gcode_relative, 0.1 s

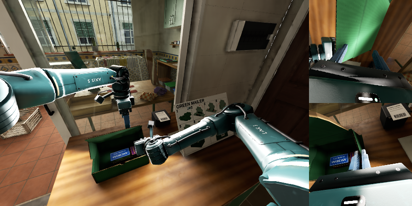R 497 -129 140, 81 0 -59, 0 -100 -1, 9. L 534 -62 262, -1 1 -100, 100 2 -1, 75. Base. Camera 113 -34 581, 81 -32 -50, -37 -93 0

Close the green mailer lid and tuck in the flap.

T1 G91 G1 X0.0 Y0.0 Z0.0 A0.0 B0.0 C0.0 S12.7
